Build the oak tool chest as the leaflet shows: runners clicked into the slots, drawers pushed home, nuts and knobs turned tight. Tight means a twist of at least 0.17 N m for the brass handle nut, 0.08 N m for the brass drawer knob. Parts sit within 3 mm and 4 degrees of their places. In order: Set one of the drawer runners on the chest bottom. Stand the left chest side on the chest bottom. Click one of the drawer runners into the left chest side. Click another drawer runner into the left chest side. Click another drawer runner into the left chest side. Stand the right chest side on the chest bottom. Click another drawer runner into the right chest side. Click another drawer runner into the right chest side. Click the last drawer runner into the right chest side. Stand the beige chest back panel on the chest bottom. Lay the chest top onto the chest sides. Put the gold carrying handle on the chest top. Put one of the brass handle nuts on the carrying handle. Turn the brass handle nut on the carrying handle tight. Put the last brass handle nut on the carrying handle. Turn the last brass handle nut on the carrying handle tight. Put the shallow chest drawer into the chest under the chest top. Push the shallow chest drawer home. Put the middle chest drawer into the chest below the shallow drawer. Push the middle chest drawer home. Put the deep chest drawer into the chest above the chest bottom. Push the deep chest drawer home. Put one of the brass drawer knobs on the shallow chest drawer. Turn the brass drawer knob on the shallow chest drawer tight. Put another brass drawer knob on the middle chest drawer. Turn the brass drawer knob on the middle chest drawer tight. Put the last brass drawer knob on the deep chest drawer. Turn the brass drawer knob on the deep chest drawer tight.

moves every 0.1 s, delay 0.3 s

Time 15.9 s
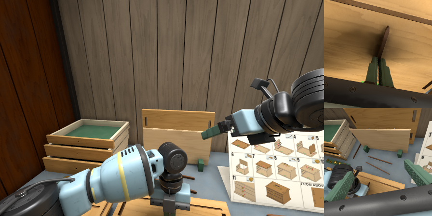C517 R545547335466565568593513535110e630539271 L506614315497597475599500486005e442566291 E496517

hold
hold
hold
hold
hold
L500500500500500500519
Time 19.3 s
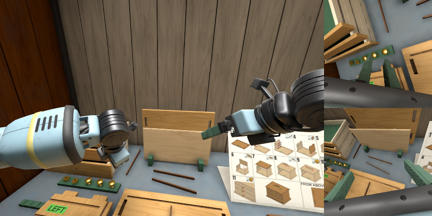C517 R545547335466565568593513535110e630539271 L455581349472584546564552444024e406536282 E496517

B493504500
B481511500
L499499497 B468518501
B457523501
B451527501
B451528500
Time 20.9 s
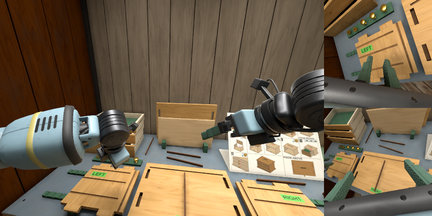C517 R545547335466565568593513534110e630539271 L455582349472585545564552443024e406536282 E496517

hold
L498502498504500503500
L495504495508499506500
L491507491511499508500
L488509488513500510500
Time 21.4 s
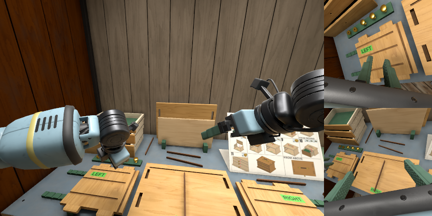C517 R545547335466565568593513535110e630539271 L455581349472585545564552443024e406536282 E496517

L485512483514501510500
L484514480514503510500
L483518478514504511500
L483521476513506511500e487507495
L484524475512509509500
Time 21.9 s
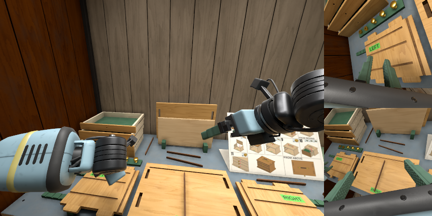C517 R545547335466565568593513535110e630539271 L450586344460568562554572457024e402538280 E496517

L484524475511511508500
L486525477510512508500
L488524479509513508500
L491522482508514507500e481521487
L493520485507515506500e476526481
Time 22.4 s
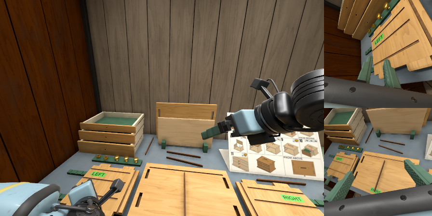C517 R545547335466565568593513535110e630539271 L441597330460543581534589470024e393543276 E496517

L495517488507516505500e474523477
L497514490507517505500e474519474
L500510492506517505500e475515472
L501507494506517504500e477511471
L502504497506517504500e479507471
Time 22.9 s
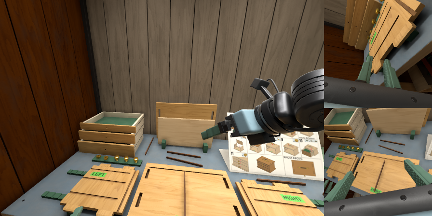C517 R545547335466565568593513535110e630539271 L436609321479526594514596477024e382555267 E496517

L503503500505516504500e482506473
L503501507503511502500e489505482
L503501513502506501500e496506492
L502499511e499503498
Le500501500
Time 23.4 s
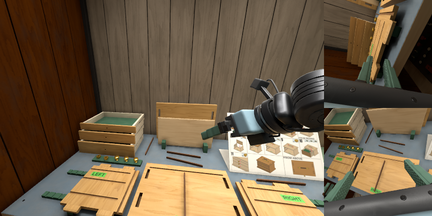C517 R545547335466565568593513535110e630539271 L437613318508515598500599485024e370561252 E496517

L500500501
hold
L500500501
L500503506e500505499
L500506512500499500500e501510500
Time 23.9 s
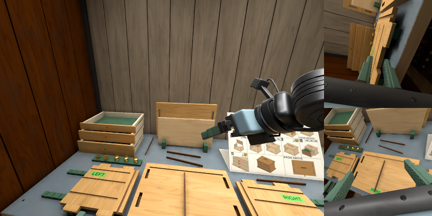C517 R545547335466565568593513535110e630539271 L438613322513514598498599486024e369562250 E496517

L498509517500499501500e503512502
L499509520500499501500e504512504
L501506521
L502502521
L503500521
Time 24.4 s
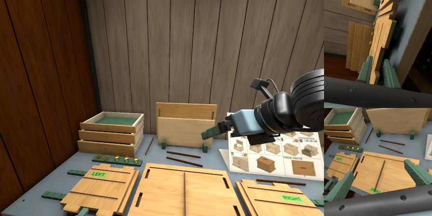C517 R545547335466565568593513535110e630539271 L437616327512514598498599486024e370566251 E496517

L503500520501500500485
L501498512506500499500
L500497504510500498500
L499497500508500499500
hold
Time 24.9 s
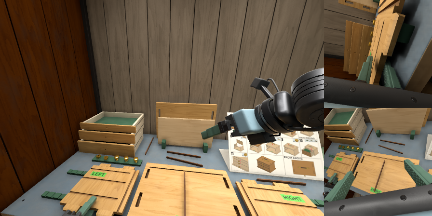C517 R545547335466565568593513535110e630539271 L438617338512513598497599487024e374568256 E496517

hold
L500500500500499500497
L500500500500499500497
L500499500500500500504
L500499500
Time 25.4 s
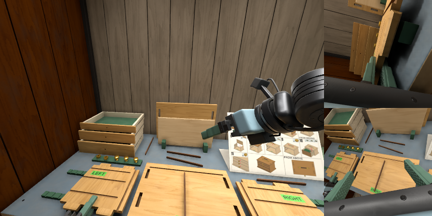C517 R545547335466565568593513535110e630539271 L438616339512503599498600498012e375571256 E496517

hold
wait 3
L501499500
Le501496503
hold
hold
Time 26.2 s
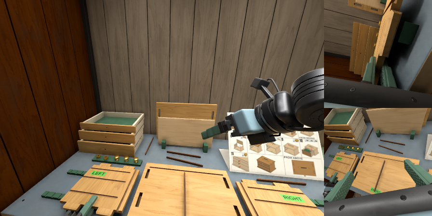C517 R545547335466565568593513535110e630539271 L438616339512502599498600498012e375571256 E496517

L500499500500500500500
L500499500500500500490
hold
L500500500
hold
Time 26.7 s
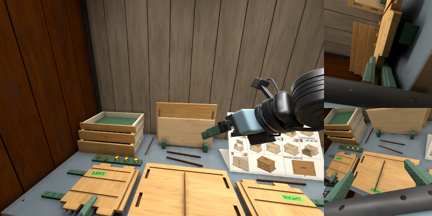C517 R545547335466565568593513535110e630539271 L438616339511503599498600497012e375570257 E496517

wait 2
R500500499498503503500
R500499499495506506496
R500499499493509508500
R500499499491511510500 L500497500
R500499499490511511500 L500486500
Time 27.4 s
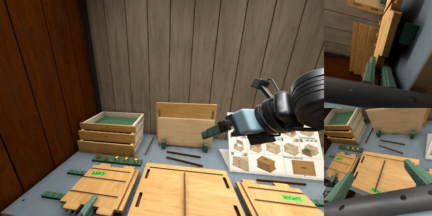C517 R545547334466566567593515533110e630539271 L438616339511503599498600498012e375570257 E496517

R500499498491511511495 L500473500
R500498497491512510500 L499466499505500501500
R500498498491512510500 L498466499510499504500e496492496
R500498499491512510500 L498472498514498506500e500496501
R500499499491512510495 L498479498516497506500
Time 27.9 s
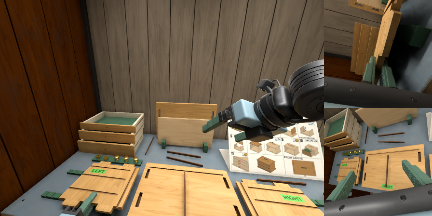C517 R545546334466570563593535510101e628539272 L438611339511504599498600496012e374567255 E496517

R500499499491512511500 L497483496516497507500
R500498498491512511497 L495482495516497508500
R500497498491512510500 L495482494516496508500
R500496499491512510497 L495483493516495508500
R501497499491512510500 L494483492516495508500e504503504
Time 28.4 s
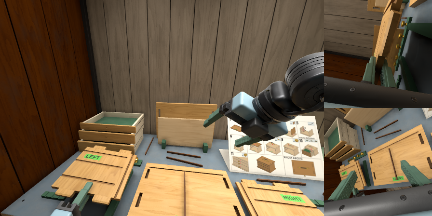C517 R545545333467574558583552481096e627538274 L437597338509483598487597519012e373567255 E496517

R501497498491512509497 L494483491516494508500
R501497498491512509500 L493483489516494508500
R500497498491512510497e501496498 L493484489515493508500
R500497499491513510500 L492485488514493508500
R501496499491513509497 L493484487514493508500
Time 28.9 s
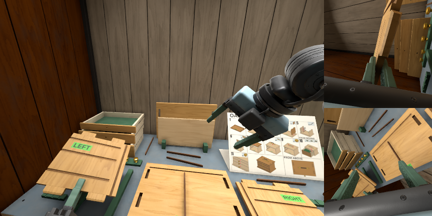C517 R545544332466578553565560454087e626537275 L434588334505456590469585543012e374569256 E496517

R500496498491513509500 L493485487514492508500e498509494
R500496498492513509496 L493485486515491508500e498513492
R501496499492513509500 L494487486514490509500
R501495499491513510497 L495486486513490509500
R501495499491512510500 L496488486512490508500e499504497
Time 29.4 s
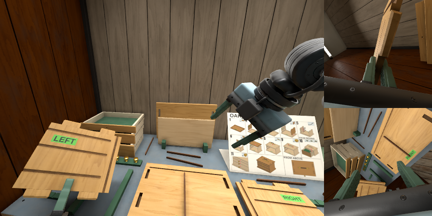C517 R545542332464580547540559430081e625535275 L430580327503435576450565558012e374572255 E496517

R500496498491512509496 L497489486512490508500e499509494
R500496498491513508500 L499490486512489508500e500511494
R500496498491512508500 L500491488511489508500e501510496
R501498499495507505500 L501495493507494505500
R501499500498503502500
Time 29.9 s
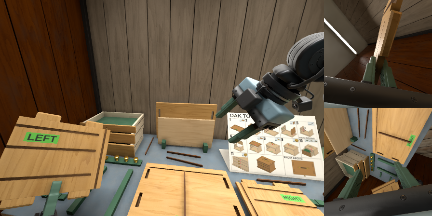C517 R545540331461581543511551414070e625534275 L428574319503419559430540559012e373575252 E496517

hold
hold
R500499499497505503496 L503497495505495503500
R500497498493510507491 L506495490510489507500e503507501
R500495498491513509500 L509495490510487508500e504512499
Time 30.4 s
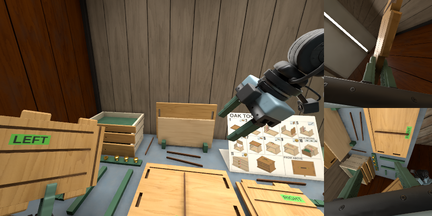C517 R545538331459582541496543410070e624534275 L428572316504414551421528555012e373578250 E496517

R500495498490513509496 L512497491509487509500e505513499
R499495498490513509500 L517499493508487509500
R499496498491513509495 L521500495508487509500
R499496498491513509500 L525501497507487510500
R500495497490513508495 L530503499506487510500
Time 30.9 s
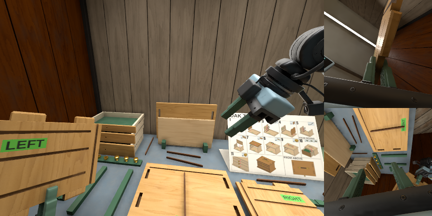C517 R545537330457582538476530408057e624533275 L432570312507408539410511542012e375582251 E496517

R499495497490513508500 L535504500506487510500e516508515
R498496496490513509494 L540505501505487512500e518507517
R498497497490513509500 L545505503504488512500e518507516
R498497496490512508500 L548505503503489513500e521508516
R498497496490512508500 L551503503503489513500e521507516
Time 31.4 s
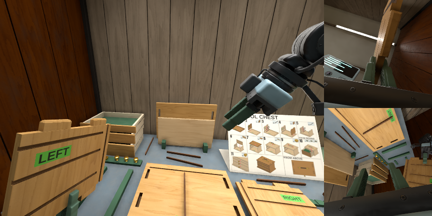C517 R545534329453581534450507414047e624532275 L447572311516406530402489518012e382587257 E496517

R497497495490513509500 L553502501503490514500e522506516
R496498495490512509500 L554500499503491515500e521503515
R495498494490512509500 L555497497502492515500e520501514
R495500494489512508500 L555494494502493515500e518500514
R495500494489512508500 L551492491502494515500e516498512
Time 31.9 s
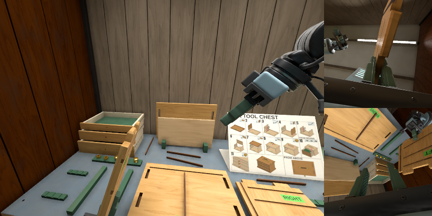C517 R543533327448580531431482430041e625532274 L474575312534411530407464496012e393591265 E496517

R493500493489511509500 L542490490502496513500e512496510
R493501492489511509500 L530491492501498509500e509496507
R492502492488511509500 L516495495500499504500e505499504
R492502492488510509500
R492504495488509509500
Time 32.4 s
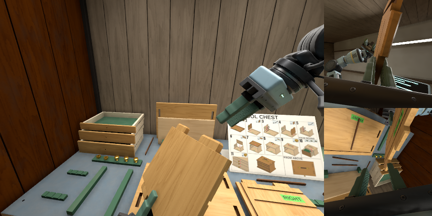C517 R540532323441576527423458453041e626533273 L502573309554423533423439484012e402591272 E496517

R492505496489508508500 L499498500501500499500
R488510500493506505500
R485514503e498501503
R490511503
R497503501500500500500 L500499500
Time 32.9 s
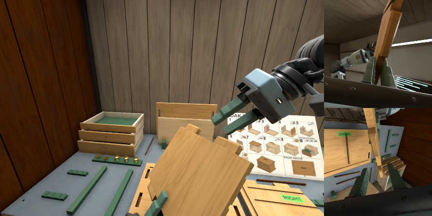C517 R536534320434572522425437479041e628535272 L506572308557425534426435483012e403590273 E496517

hold
hold
R495505500499501500500
R490511501498501500495
R487515503
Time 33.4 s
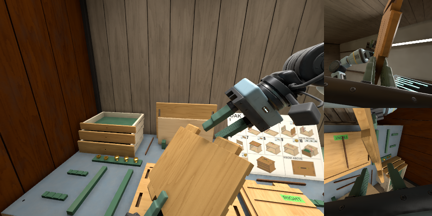C517 R532538321433571522425436483041e627535273 L506572308557425534426436483012e403590273 E496517

R486516505500501500493
R487514504
R490511503
R495506501
hold
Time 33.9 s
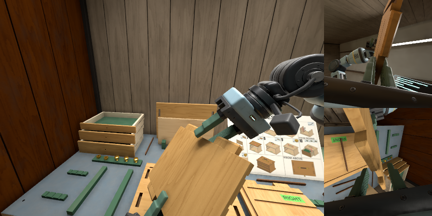C517 R527544322434572522425436485041e625536276 L506572308557425534426436483012e403590273 E496517

hold
R500499500
hold
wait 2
R500500500500500500466
hold
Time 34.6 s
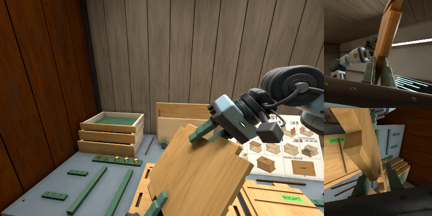C517 R524547323434572522425436485034e623537278 L506572308557425534426436483012e403590273 E496517

hold
hold
hold
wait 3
L500500500500500500526
hold
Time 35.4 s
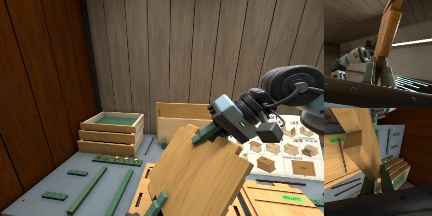C517 R524547323434572522425436485012e623537278 L506572308557425534426435483012e403590273 E496517

hold
hold
hold
hold
hold
hold
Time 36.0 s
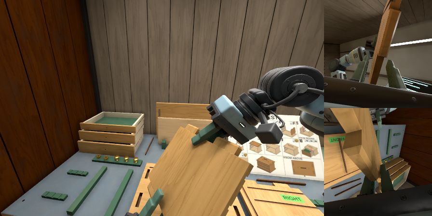C517 R524547323434572522425436485012e623537278 L506572308557425534426436483038e403590273 E496517

hold
L493509496
L486519491
L485529488498500503500
L492534487496501506500e489506490
L512532488494502509500e500506497
L533528489493502512500e512508502
L544522487493502514500e518509505
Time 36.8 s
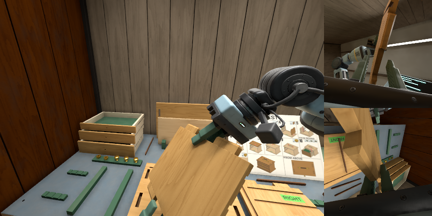C517 R524547323434572522425436485012e623537278 L501580305558427535427434483038e399593269 E496517

L544517485493501514500e519509505
L536514486494501512500
L525511490496501509500
L513507494498501505500
hold
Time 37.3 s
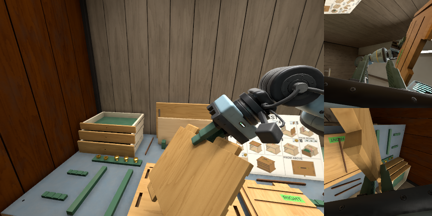C517 R524547323434572522425436485012e623537278 L517594298573446541443418495038e405597270 E496517

L500500500
hold
hold
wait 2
L499500501
hold
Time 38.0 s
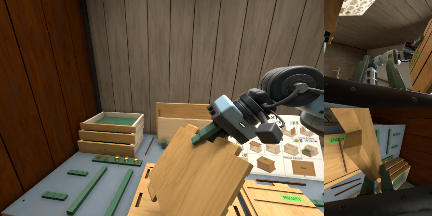C517 R524547323434572522425436485012e623537278 L524597296578454542450414499038e408599270 E496517

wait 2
R494501505501502497500
R487503512502504493500
R479504518503506490500
R474504522504508489500
R471503525505509488500
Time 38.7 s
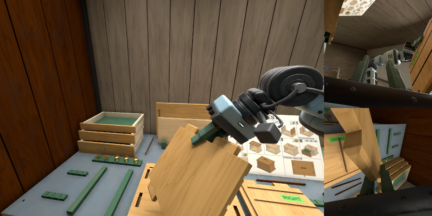C517 R523548324436573524423438485012e622536279 L524597296578454542450414499038e408599271 E496517

R470503527505508487500
R468502528504508487500e447477516
R465500529504508487500
R464500529505508487500
R464502528505508487500
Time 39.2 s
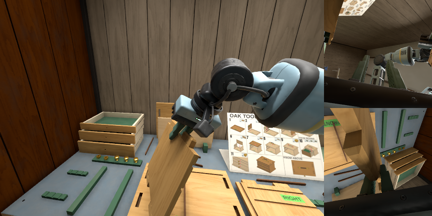C517 R510550337459583538409459492012e601526289 L524597296578454542450414499038e408599271 E496517

R466507527504508487500
R468512525504508487500
R476522519504508487500
R485531512504507488500
R494532506502504493500
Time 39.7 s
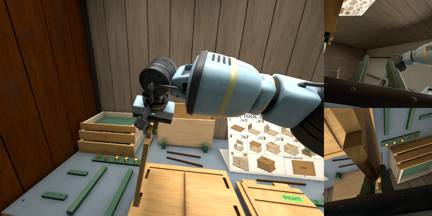C517 R491552352488586549401483504012e566518294 L524597296578454542449414499038e408599270 E496517

R499526502
R501515500
hold
R500499499
hold
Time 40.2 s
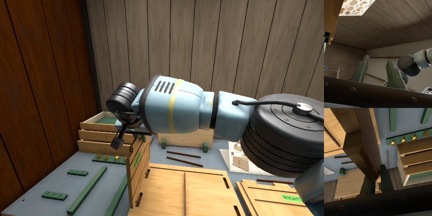C517 R483566358507584554401499514012e548524294 L524597296578454542450414499038e408599270 E496517

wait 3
R500498500
hold
R500498499
hold
hold
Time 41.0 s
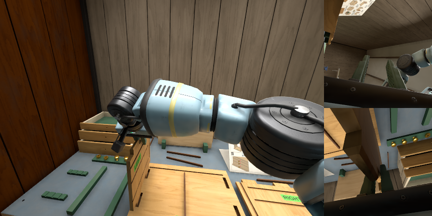C517 R483568358507584554401499513012e549524294 L524597296578454542450414499038e408599270 E496517

R501503501501501499500
R501507503501502498500
hold
hold
hold
hold
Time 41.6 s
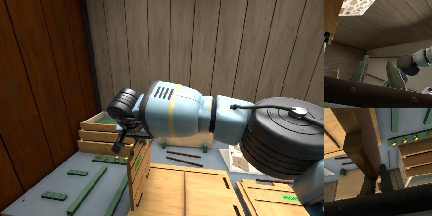C517 R484569359509583554401500515012e548525294 L524597296578454542450414499038e408599270 E496517

R500500500
R500502500
R500503500500499500500
R500504500
R500504499
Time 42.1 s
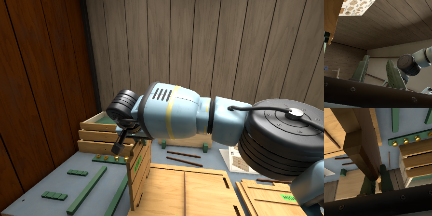C517 R483570359509583554401501515012e547525294 L524597296578454542450414499038e408599270 E496517

R499505499
R499504499
R499505499
R500504499
R500505499
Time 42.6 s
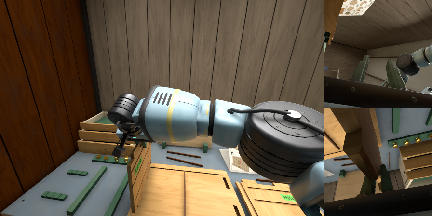C517 R484572359509583555401501514012e548526295 L524597296578454542450414499038e408599270 E496517

R500504500
R500504500
R500504500
R500506499
R500508499
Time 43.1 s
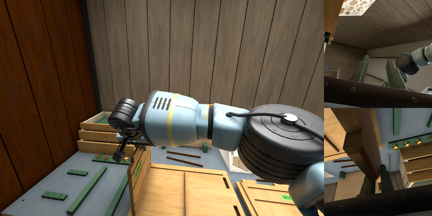C517 R483576359509583555401501514012e548528295 L524597296578454542450414499038e408599270 E496517

R500500500
hold
hold
R500500500
hold
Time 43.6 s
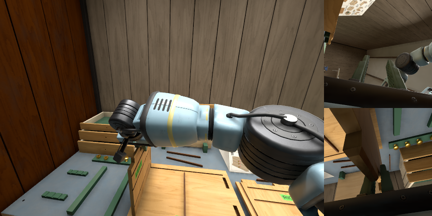C517 R484576360508583555401500514012e548528296 L524597296578454542450414499038e408599271 E496517

R500500500500500500518
hold
hold
hold
hold
